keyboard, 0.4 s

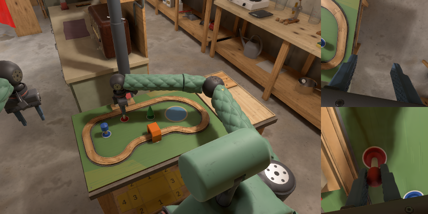R -235 886 924, 0 100 0, 41 0 -91, 20. L -501 601 586, 0 100 0, -91 0 -42, 54. Base. Camera 965, -1 68 73, 100 2 0

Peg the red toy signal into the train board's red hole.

R> r5 w1 z22 L> w1
